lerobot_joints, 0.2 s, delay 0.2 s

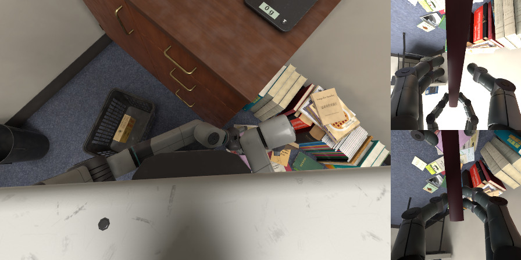R joints -29 5 -17 134 -33 -98 22, 247 -331 585, -5 -43 -90, 99 -12 0, 17, tips 0 -19 145, 12 16 146, -12 16 146. L joints 25 9 -70 79 -118 32 26, 254 -255 512, -10 -82 -56, 99 -11 -1, 39, tips 0 28 146, 12 -28 147, -12 -27 147. Torso joints 124. Camera 207 -5 1236, 15 -2 -99, -5 -100 2
{"right_j1.pos": -29.0, "right_j2.pos": 5.1, "right_j3.pos": -17.4, "right_j4.pos": 134.3, "right_j5.pos": -33.3, "right_j6.pos": -98.2, "right_j7.pos": 21.5, "right_grip.pos": 14, "right_thumb_x.pos": 0.0, "right_thumb_y.pos": -18.6, "right_thumb_z.pos": 144.7, "right_index_x.pos": 11.5, "right_index_y.pos": 15.6, "right_index_z.pos": 146.4, "right_middle_x.pos": -11.5, "right_middle_y.pos": 16.0, "right_middle_z.pos": 146.2, "left_j1.pos": 24.5, "left_j2.pos": 9.4, "left_j3.pos": -69.5, "left_j4.pos": 79.2, "left_j5.pos": -117.6, "left_j6.pos": 32.1, "left_j7.pos": 25.7, "left_grip.pos": 31, "left_thumb_x.pos": 0.0, "left_thumb_y.pos": 28.3, "left_thumb_z.pos": 145.7, "left_index_x.pos": 11.5, "left_index_y.pos": -27.5, "left_index_z.pos": 146.6, "left_middle_x.pos": -11.5, "left_middle_y.pos": -27.4, "left_middle_z.pos": 146.8, "t1.pos": 123.7}

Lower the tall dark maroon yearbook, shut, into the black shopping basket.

{"right_j1.pos": -28.9, "right_j2.pos": 5.0, "right_j3.pos": -17.5, "right_j4.pos": 134.7, "right_j5.pos": -33.3, "right_j6.pos": -98.6, "right_j7.pos": 21.3, "right_grip.pos": 2, "right_thumb_x.pos": 0.0, "right_thumb_y.pos": 8.0, "right_thumb_z.pos": 131.1, "right_index_x.pos": 11.5, "right_index_y.pos": -6.3, "right_index_z.pos": 135.5, "right_middle_x.pos": -11.5, "right_middle_y.pos": -4.8, "right_middle_z.pos": 137.3, "left_j1.pos": 24.3, "left_j2.pos": 6.3, "left_j3.pos": -69.9, "left_j4.pos": 74.9, "left_j5.pos": -117.9, "left_j6.pos": 30.7, "left_j7.pos": 24.9, "left_grip.pos": 18, "left_thumb_x.pos": 0.0, "left_thumb_y.pos": 20.2, "left_thumb_z.pos": 145.6, "left_index_x.pos": 11.5, "left_index_y.pos": -19.6, "left_index_z.pos": 146.6, "left_middle_x.pos": -11.5, "left_middle_y.pos": -18.0, "left_middle_z.pos": 146.8, "t1.pos": 124.0}
